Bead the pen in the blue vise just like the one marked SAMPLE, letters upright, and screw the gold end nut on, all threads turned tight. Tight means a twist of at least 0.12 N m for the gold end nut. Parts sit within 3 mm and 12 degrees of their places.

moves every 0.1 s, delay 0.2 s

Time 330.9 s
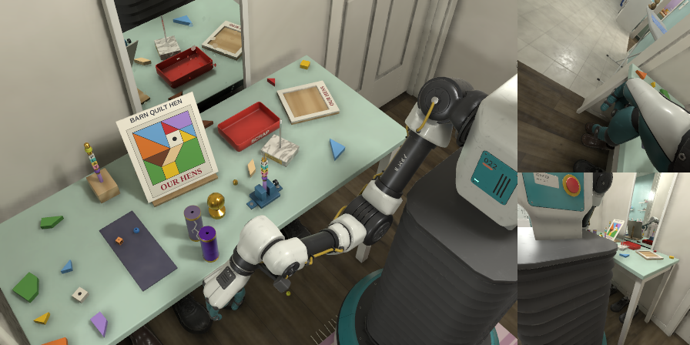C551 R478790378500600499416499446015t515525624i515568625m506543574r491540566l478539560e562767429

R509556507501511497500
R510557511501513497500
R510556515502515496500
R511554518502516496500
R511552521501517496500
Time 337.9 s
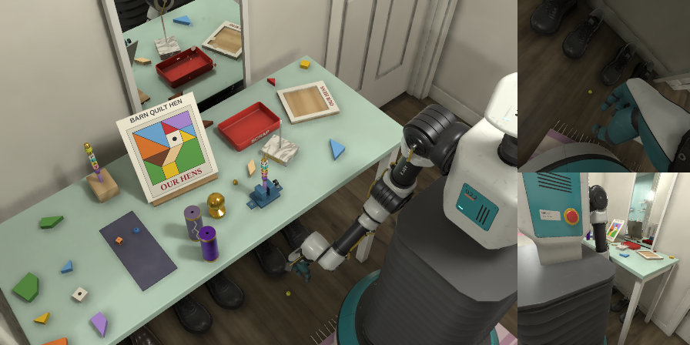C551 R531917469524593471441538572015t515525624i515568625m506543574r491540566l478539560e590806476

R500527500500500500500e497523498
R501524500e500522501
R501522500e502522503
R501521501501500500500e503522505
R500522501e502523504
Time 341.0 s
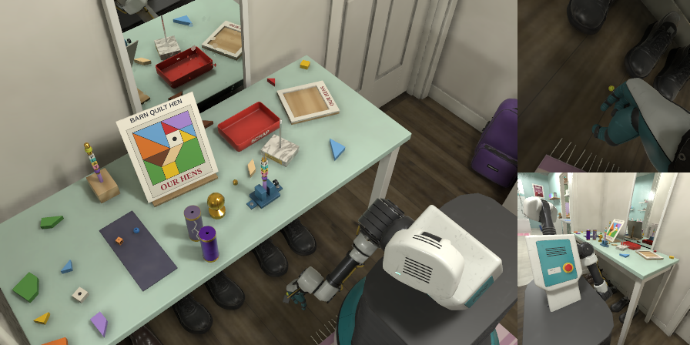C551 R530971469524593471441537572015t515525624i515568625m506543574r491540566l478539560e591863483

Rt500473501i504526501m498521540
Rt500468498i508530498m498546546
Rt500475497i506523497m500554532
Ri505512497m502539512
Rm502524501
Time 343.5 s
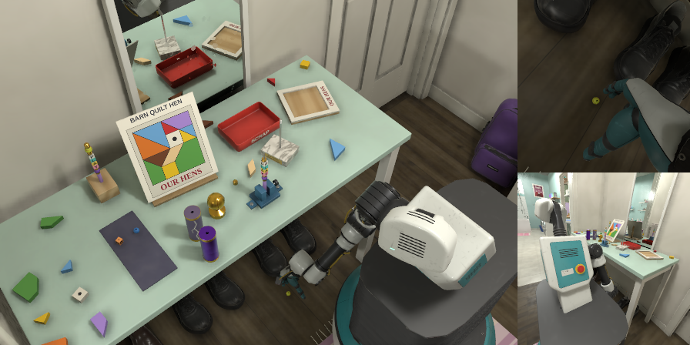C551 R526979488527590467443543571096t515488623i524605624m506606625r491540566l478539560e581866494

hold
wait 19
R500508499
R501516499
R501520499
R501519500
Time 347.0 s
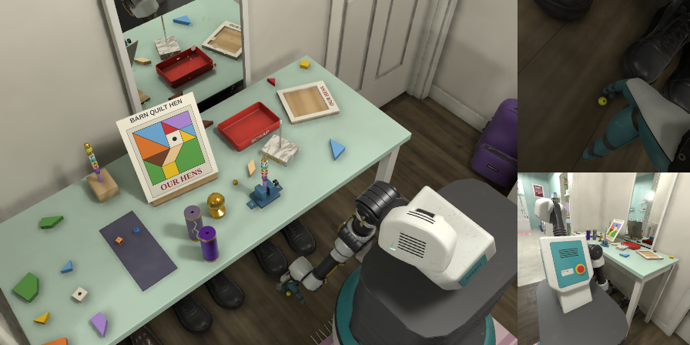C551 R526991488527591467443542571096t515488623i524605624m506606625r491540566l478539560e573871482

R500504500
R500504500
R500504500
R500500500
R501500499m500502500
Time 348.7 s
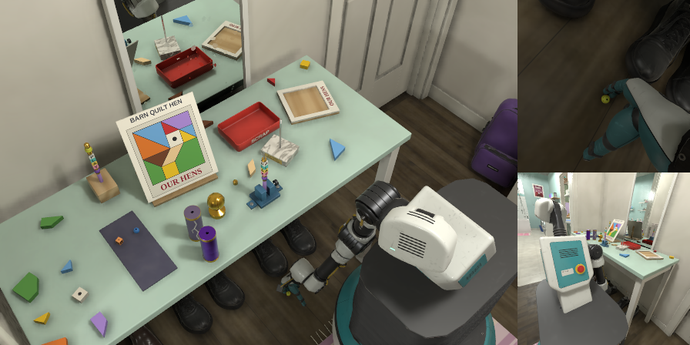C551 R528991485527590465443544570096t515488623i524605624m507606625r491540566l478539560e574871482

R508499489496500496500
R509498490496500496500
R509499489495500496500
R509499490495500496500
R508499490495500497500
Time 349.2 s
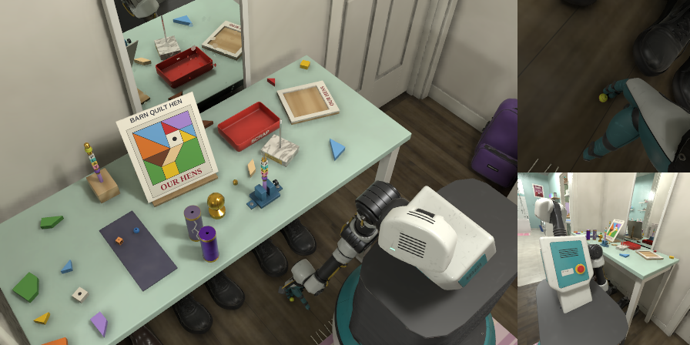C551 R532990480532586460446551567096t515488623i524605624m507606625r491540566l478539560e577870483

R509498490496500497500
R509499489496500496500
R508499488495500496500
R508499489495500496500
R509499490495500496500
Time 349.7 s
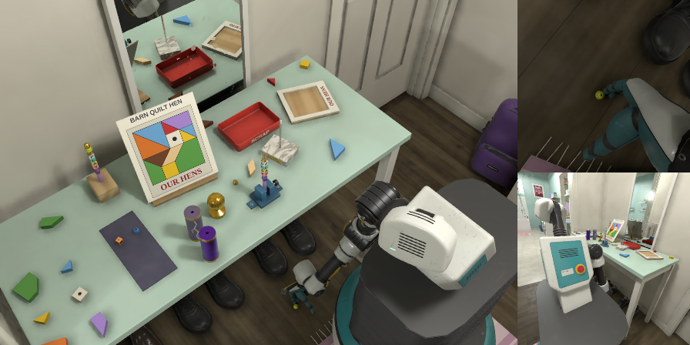C551 R537989474537580453450560562096t515488623i524605624m507606625r491540566l478539560e578870484

R509499490495500496500
R508499490495500497500
R508499489495500497500
R509499489496500496500
R509499490496500496500
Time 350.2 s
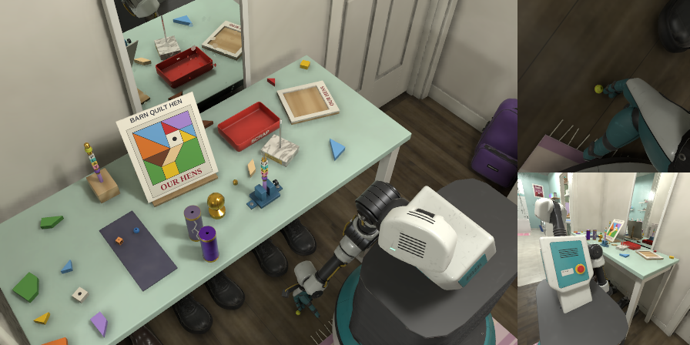C551 R541988468542573446454568557096t515488623i524605624m507606625r491540566l478539560e579870485

R509499490495500496500
R507500493
R504501495498500498500
R502501497
R501500498499500499500
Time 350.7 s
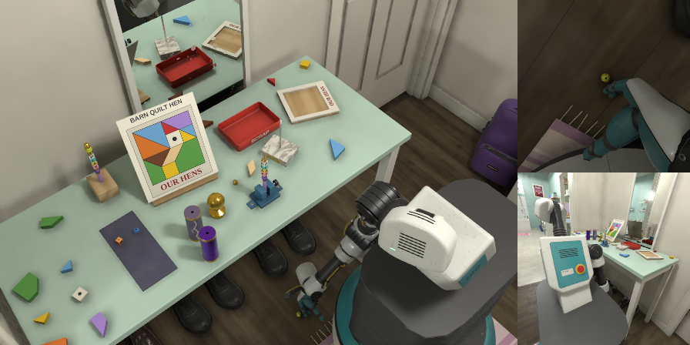C551 R546987463546566441458575552096t515488623i524605624m507606625r491540566l478539560e580870484

R501500499
hold
hold
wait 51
R499491500
R499481501t500510502i500492502m500494500
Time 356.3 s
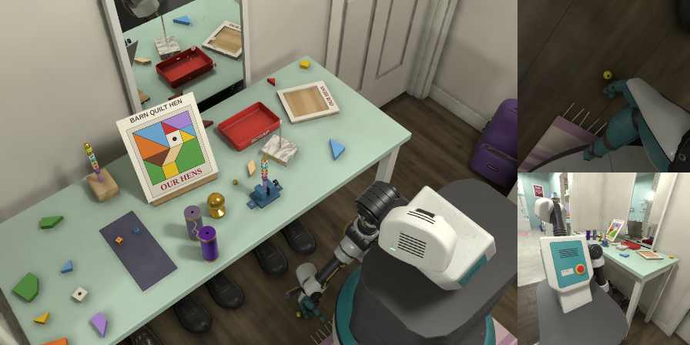C551 R546987463547565441459576551096t515488623i524605624m507606625r491540566l478539560e580870484

R500474501t500516501i500483501m500488500
R501474499499499501500t500515501m500488500
R497483497497493504500t500511500i500489500m500488500
R493494495495487508500t500512500i500488500m500488500
R490500494495484510500t500514500i500487500m500488500
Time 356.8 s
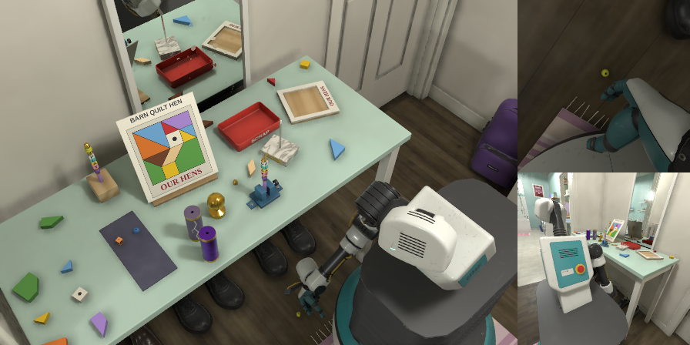C551 R546976462548566442455575549071t515504624i523588625m507593625r491540566l478539560e587865494

R490500494495484510500t500512500i500488500m500488500
R490500495496484510500t500510500i500489500m500488500
R490500495496484511500t500509500i500495500m500488500
R490501496496484511500t500502500i500495500m500495500
R490501496497484511500t500503500m500495500
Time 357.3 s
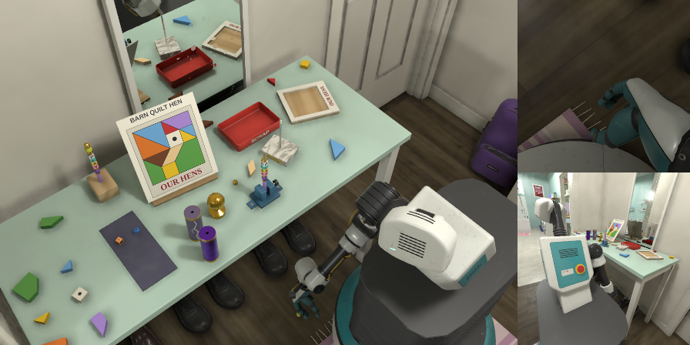C551 R540975460551571452430567524034t515522625i523571625m507572625r491540566l478539560e586866493

R489500497498484512500t500502499m500499499
R490500497498484512500t501507498i500496499m500496499r500501498l501500497
R489500497498485512500t500502500i500499500m500499500r499500500l501500500
R489500497499485512500t500504500i500497500m500498500r499500499l500500499
R488500497500485513500t500499500i500501500m500500501r500500501l500500501
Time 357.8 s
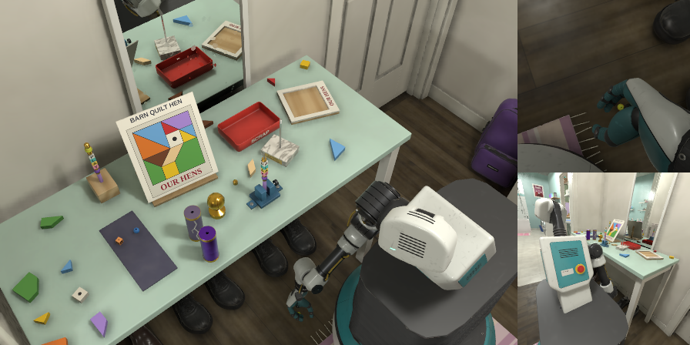C551 R535976458549579462415553501026t515527623i523567625m507569625r490540565l479539558e584866493

R489500498500485513500t500498500i500501500r500500501l500500501
R494503501501486511500i500502500
R499507505503486510500
R502510506503487509500
R502510506503487509500
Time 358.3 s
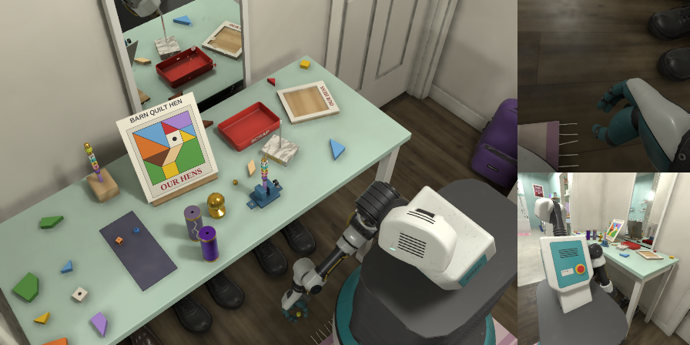C551 R530977459540588475409535478028t515525624i523568625m507569626r490540566l479539560e584866492

R502509506504487509500
R502509507505487510500
R502509508505487509500
R502509508505487509500
R502509508505487509500
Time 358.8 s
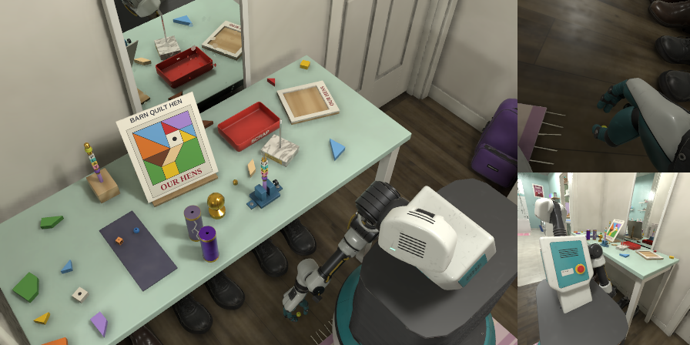C551 R531982463529595490412523459029t515525624i523568625m507569626r490540566l479539560e584867490

R502508508506488509500
R501508509506488509500
R501508508506487509500
R501508509507487509500
R501507508507488509500
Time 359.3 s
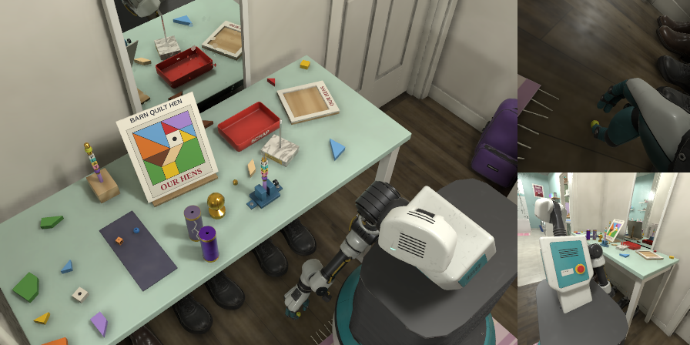C551 R531986468514599505420515442029t515525624i523568625m507569626r490540566l479539560e585868489

R501505506505493506500
R500502502
hold
hold
hold
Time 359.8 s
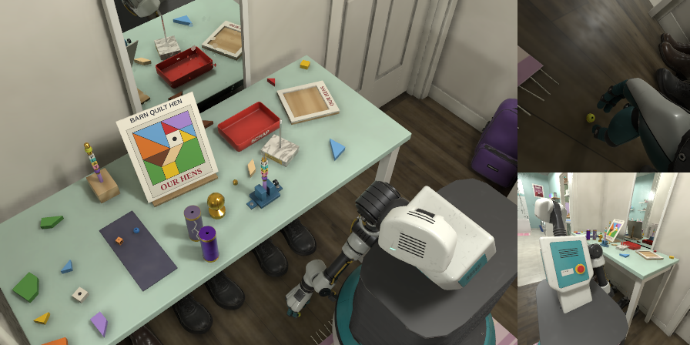C551 R531987471505599513426512434029t515525624i523568625m507569626r490540566l479539560e585868487

R500504501
R500506501
R499507501
R499507501499500500500
R499507500
R500507500
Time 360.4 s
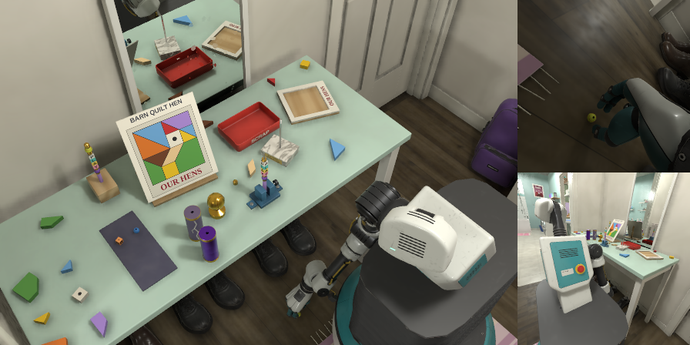C551 R531989471505599513426513434029t515525624i523568625m507569626r490540566l479539560e583869486

R501507500
R500507500
R500507500
R500508501
R499508501
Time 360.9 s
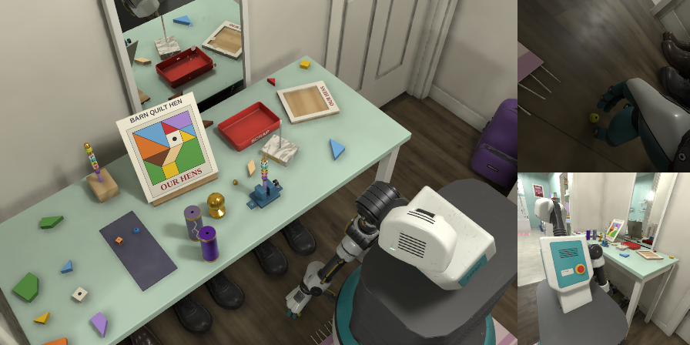C551 R531992471505599513426512434029t515525624i523568625m507569626r490540566l479539560e579870485

R499507501
R501506501
R500506500
R500505500
R500505501
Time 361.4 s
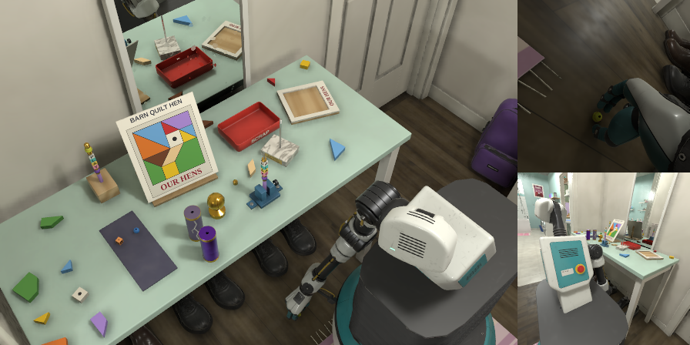C551 R531995471505599513426512434029t515525624i523568625m507569626r490540566l479539560e574870483

R500504500
R499503500
R500503501
R500503501
hold
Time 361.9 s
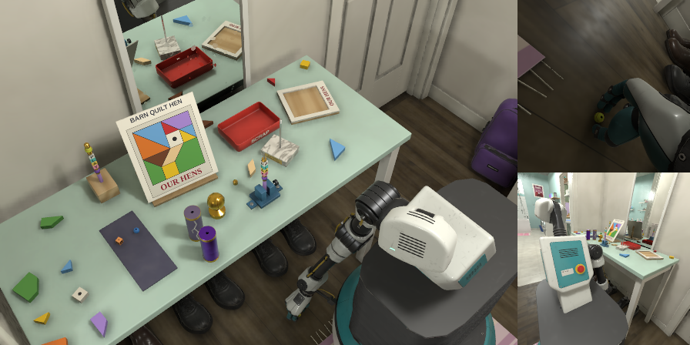C551 R531996471505599513426512434029t515525624i523568625m507569626r490540566l479539560e571870483

hold
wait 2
Rt500503500i500497500m500496499
Rt500504500i500496500m500494499
Ri500496500m500495500
Rt500503500i500496500m500496500
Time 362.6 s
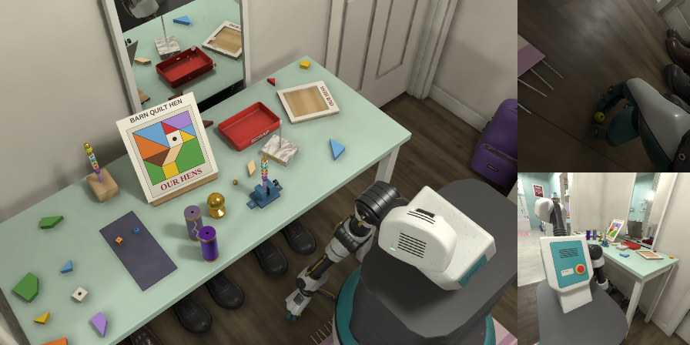C551 R531997471505599513426512434026t515526624i523567625m507567625r490540566l479539560e570870483

Rt500503500i500496500m500496500
Ri500496500m500495500
Rt500503500i500496500m500496500
Rt500503500i500496500m500495500
Rt500503500i500495500m500495500
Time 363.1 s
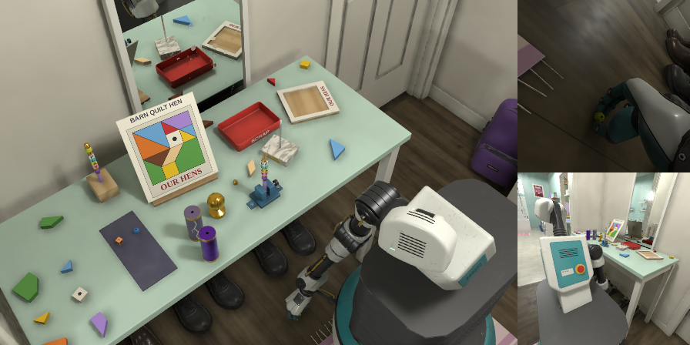C551 R531997471505599513426512434015t515531624i524561625m507560625r490540566l479539560e570870483

Rt500499500i500499500m499500500
Rt500504499i500499499m500499499r500500499l500500499
Rt501509497i499497498m500498498r500500497l500500497
Rt501510497m500496498l501500497
Ri499496499m499496498r500500497
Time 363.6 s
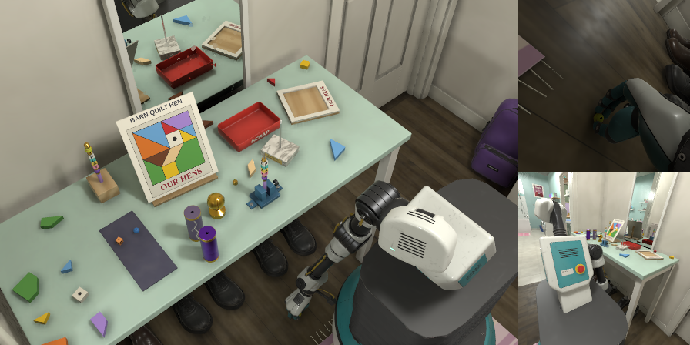C551 R531997471505599513426512434011t515532624i524558625m507557625r490540565l478539559e570870483

Ri499495499r500500497l501501498
Rl501501498
Rr500500497l500500498
Rt500506499i500496499m500497499r500500497l500500498
Rt500504499i500497499m500498500l500500498
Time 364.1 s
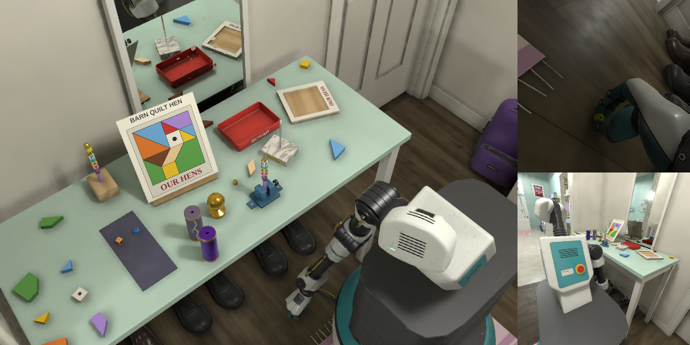C551 R531997471505599513426512434008t516534623i523558625m506556624r490540561l479540555e570870483

Rr500501498l500501498
Rt500506499
R500500501r500502499l500501499
R500498501
R501497500i499496499m500496499
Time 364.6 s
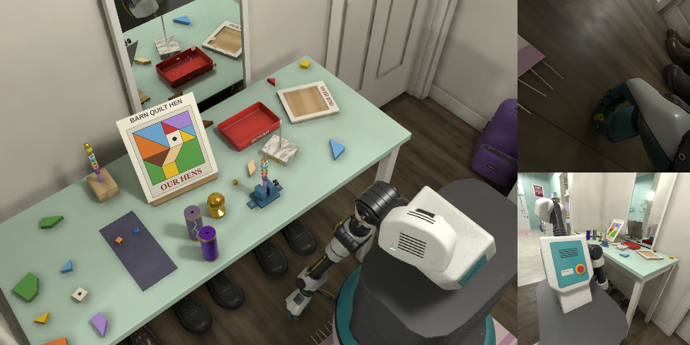C551 R531996471505599513426512434008t515533624i524557625m506556625r490541558l478541552e571870483

R501495500
R500493500
R500491501
R499488500t500506498
R500485500
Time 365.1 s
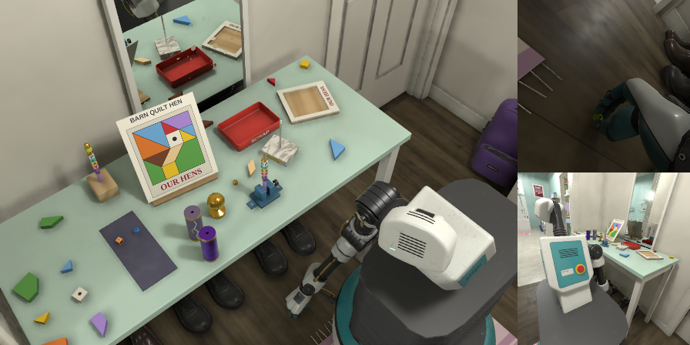C551 R531993471505599512426512434006t515534624i524556625m506556626r490542557l478541552e579870485

R500485500m500496498r499501499
Rt500507498i499496499
R500498500t500508498l500501499
R500501500r500501499
hold
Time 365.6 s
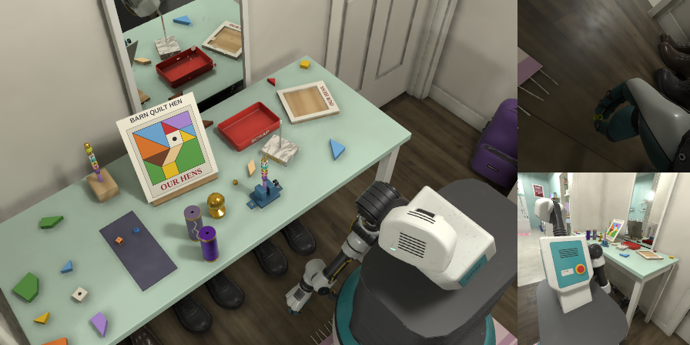C551 R531987471505599513426512434006t515535624i523556625m506555625r490542557l478541552e585868488

hold
hold
R499501501
hold
hold
hold
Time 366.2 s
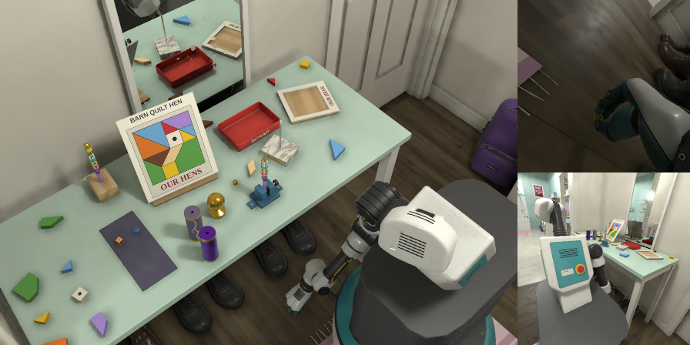C551 R531987471505599513426512434005t515535624i523556625m506555625r490543556l478542551e585868488

B500502500
B502512500
B505528500
B508543500
B510553500
B510557500
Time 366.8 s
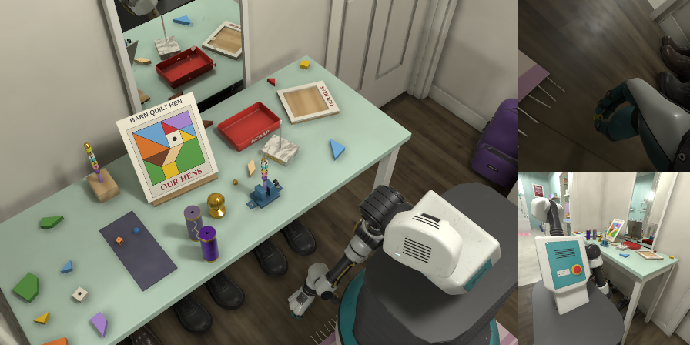C551 R536987462505599513426512434005t515535624i523556625m506555625r490543556l478542551e590868479

B510555499
Rt499507498m500495497 B508547499
B506535500
B504519501
hold
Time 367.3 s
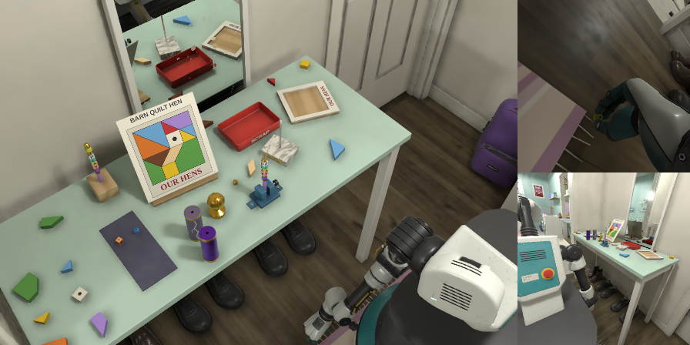C551 R549987439505599513426512434006t515535624i523556625m506555625r490543556l478542551e602868457

hold
hold
hold
R499499500
R494487498
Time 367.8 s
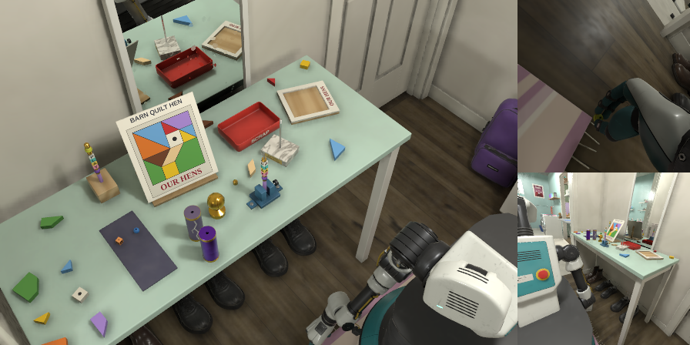C551 R549987438505599513426512434005t515535624i523556625m506555625r490543556l478542551e603868455

R488473496
R482463491
R478459486
R474460481
R473464480
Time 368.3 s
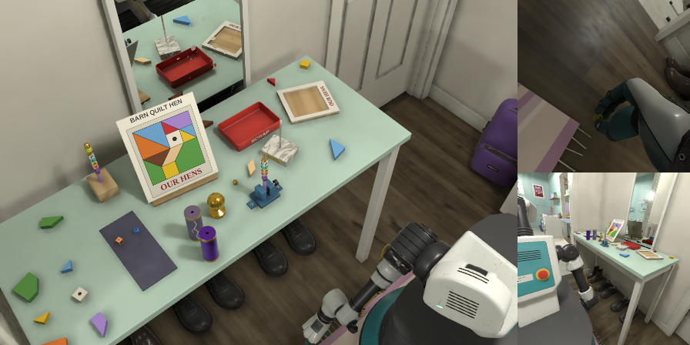C551 R542973434505599513426512434005t515535624i523556625m506555625r490543556l478542551e607864462

R478472482
R484479487
R493490493
R497497497
hold
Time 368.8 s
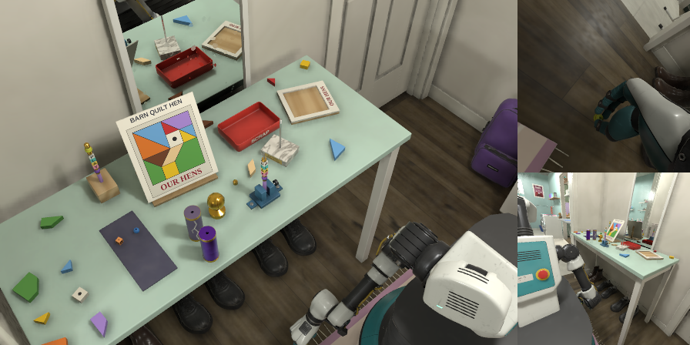C551 R532959427505599513426512434005t515535624i523556625m506555625r490543556l478542551e605863465

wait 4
R501500500
hold
hold
hold
R500500499
R499497499
R499493499e500493500
R499489499500500501500e500488498
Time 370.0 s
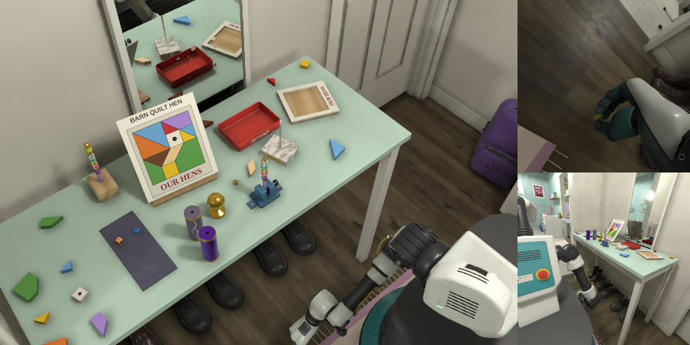C551 R532959426505599513426512434005t515535624i523556625m506555625r490543556l478542551e605863465

R498485498e500484497
R500484499e500482497
R500480500e500478498
R500476500500500500500e501475498
R500474500e501474499
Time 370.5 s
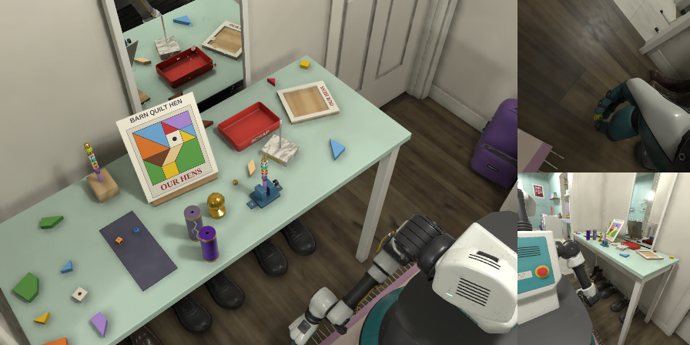C551 R531950426504599512426511434005t515535624i523556625m506555625r490543556l478542551e606855464

R500472499e502474501
R500476500500500500500e502476500
R500480500e501477498
R500479500e501476498
R500478500e501476498
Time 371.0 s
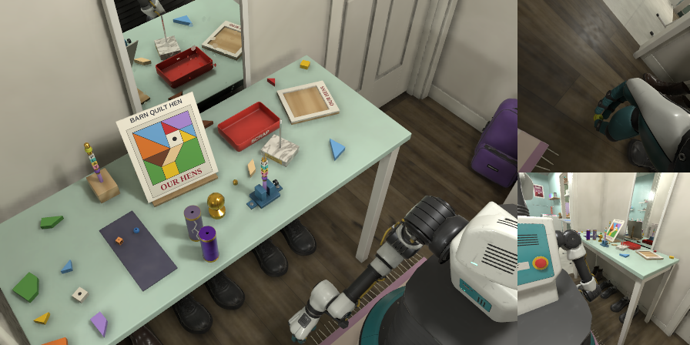C551 R531938426504599512426511434005t515535624i523556625m506555625r490543556l478542551e606842463

R501478500e501476499
R501480500e501477498
R501482500e500478497
R500480500e500477498
R500479500e500477498
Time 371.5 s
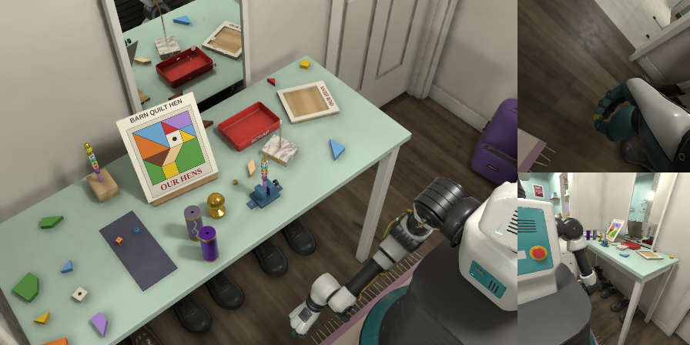C551 R531927426504599512426511434005t515535624i523556625m506555625r490543556l478542551e606831462

R501480500e500477498
R501480500e501477499
R500479500e501477499
R500479500e500477499
R501480500e500477499
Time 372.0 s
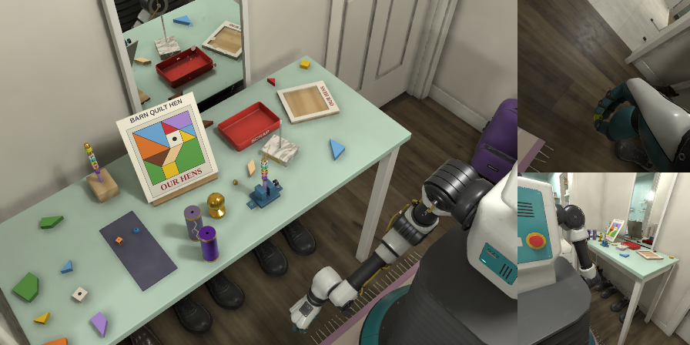C551 R531916426504599512426511434005t515535624i523556625m506555625r490543556l478542551e606819460

R501481500t501508498e500477499
R501481500e500477499
R500480500e500477499
R500478500e501477500
R501479500e501477500
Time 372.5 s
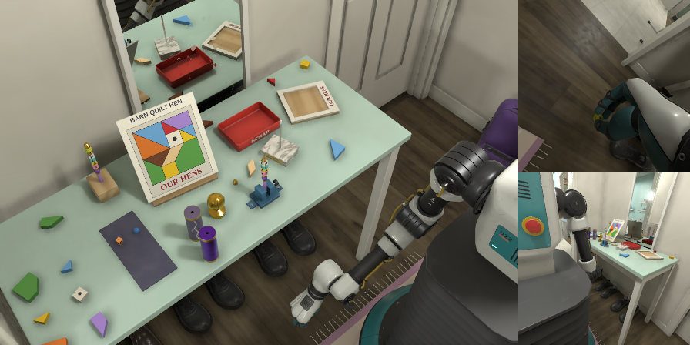C551 R531905426504599512426511434005t515535624i523556625m506555625r490543556l478542551e606807459

R501481500e500478499
R501481500e500478499
R501479500e501478500
R501480500e501478500
R501481500e500478499
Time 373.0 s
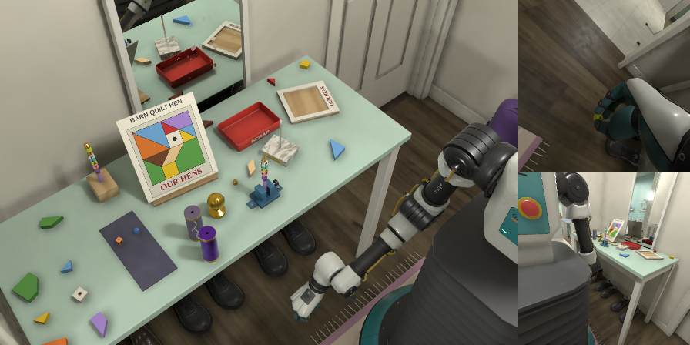C551 R531894426504599512426511434005t515535624i523556625m506555625r490543556l478542551e606796459

R501481500e499478499
R501480500e500477500
R501478500e500477501
R501479500e500477500
R501479500e500477500
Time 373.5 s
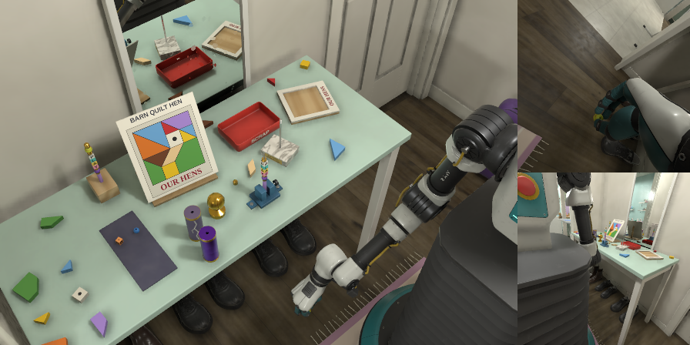C551 R531883426504599512426511434005t515535624i523556625m506555625r490543556l478542551e606784458

R501480500e500477500
R500480500e499477500
R501480501501500499500e499477500
R501479500e500477500
R501479500e500477500
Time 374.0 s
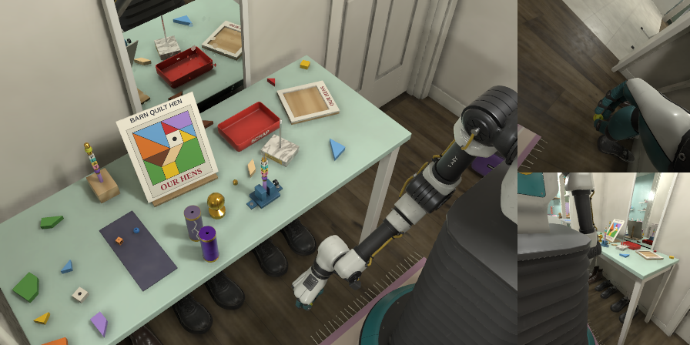C551 R532872426504599512426511434005t515535624i523556625m506555625r490543556l478542551e606772457

R501481500e499477499
R500483500e498477497
R500487500e496478496
R500490499e498484497
R500493499e500490500
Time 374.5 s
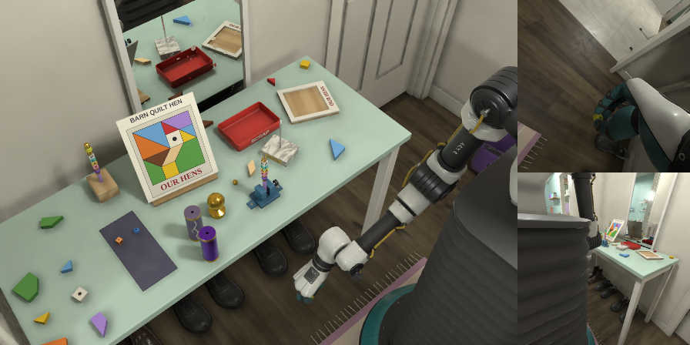C551 R532862427505599513426512434005t515535624i523556625m506555625r490543556l478542551e605761456

R501497500e501496502
hold
hold
hold
R496492488498500500500t499508497i499495498
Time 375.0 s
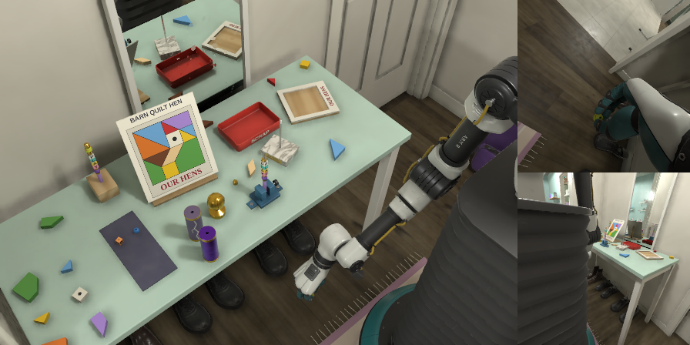C551 R532860427505599513426512434005t515535624i523556625m506555625r490543556l478542551e605758455

R492484476496500500500
R487474465495499500500
R485468461494499500500t500505498i500498499m500497498
R482463460493498500500t500505499m500497499
R483461463493498499500r500500501l501499501
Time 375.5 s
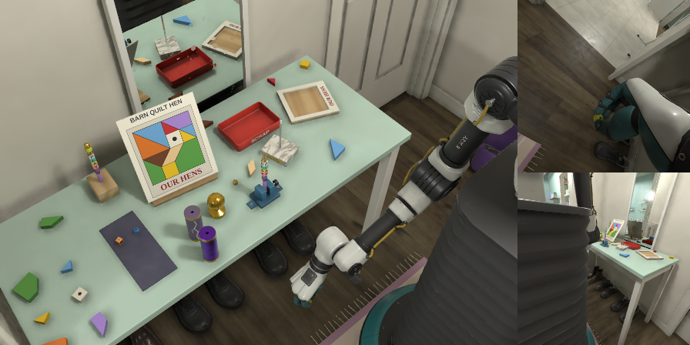C551 R527850414505600506426507433005t514535624i523555625m506555625r490543556l478542551e604758453

R483458466493498499500
R483456469493498500500
R483453471494497500500
R484453475494496500500
R485451478494495500500t501506498i499497499m500496498
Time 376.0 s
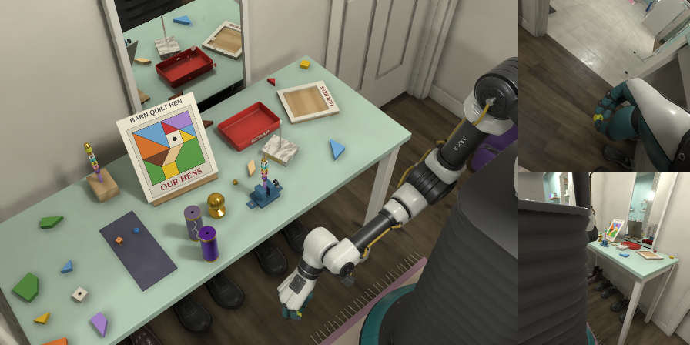C551 R518828397505600494429499429006t514535624i524556625m506556626r490543557l479541552e601758451

R486449481495495501500
R488447485496494501500t501507498r500500499l500500499
R489447488496493501500m500495498
R490445491497491501500t501508498i499496499
R492444494498490501500
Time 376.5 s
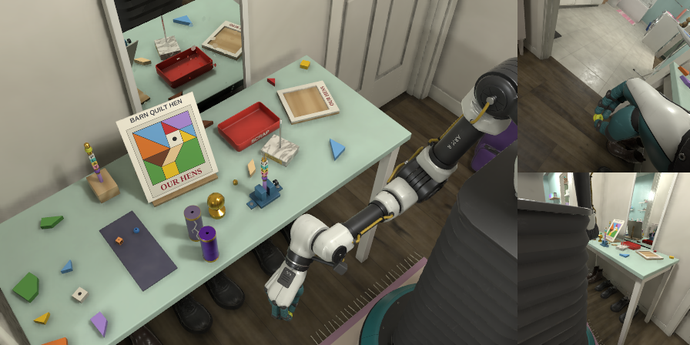C551 R511801388504599486437492423006t515535624i524556625m506556626r490543557l478541551e593755452

R495443498499489502500m500495497l500501500
R497443502500488502500
R499445507502487503500
R501445510503486503500
R504447515505484503500
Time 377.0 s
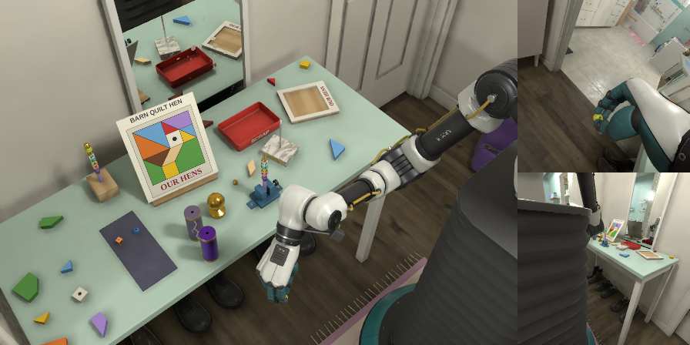C551 R509772388503599487454489412005t515535624i524556625m507556625r490543556l478542551e580749459

R505448519507483504500
R507454523509484504500
R508458524510484503500
R508462526510485503500
R508466526510486503500
